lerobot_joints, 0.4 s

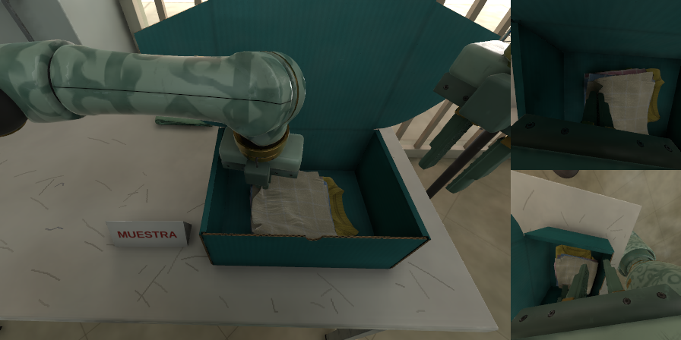R joints 138 59 -96 128 -98 115 98, 393 -220 202, -3 8 -100, -91 -41 0, 28. L joints 109 13 -91 108 115 -106 118, 475 -13 72, 20 -4 -98, -19 -98 0, 2. Torso joints 186. Base. Head 0 50. Camera 215 0 413, 64 0 -77, 0 -100 0
{"right_j1.pos": 138.4, "right_j2.pos": 59.0, "right_j3.pos": -95.7, "right_j4.pos": 127.8, "right_j5.pos": -97.7, "right_j6.pos": 114.6, "right_j7.pos": 97.7, "right_grip.pos": 25, "left_j1.pos": 109.3, "left_j2.pos": 13.2, "left_j3.pos": -91.0, "left_j4.pos": 108.1, "left_j5.pos": 114.9, "left_j6.pos": -106.1, "left_j7.pos": 117.9, "left_grip.pos": 2, "t1.pos": 186.0, "forward.pos": 0.0, "left.pos": 0.0, "turn_left.pos": 0.0, "pan.pos": 0.0, "tilt.pos": 49.9}

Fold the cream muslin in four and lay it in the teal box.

{"right_j1.pos": 138.4, "right_j2.pos": 59.0, "right_j3.pos": -95.7, "right_j4.pos": 127.9, "right_j5.pos": -97.7, "right_j6.pos": 114.6, "right_j7.pos": 97.7, "right_grip.pos": 25, "left_j1.pos": 108.6, "left_j2.pos": 12.4, "left_j3.pos": -90.3, "left_j4.pos": 107.2, "left_j5.pos": 114.6, "left_j6.pos": -106.2, "left_j7.pos": 114.4, "left_grip.pos": 0, "t1.pos": 186.0, "forward.pos": 0.0, "left.pos": -0.1, "turn_left.pos": 0.0, "pan.pos": 0.1, "tilt.pos": 49.8}
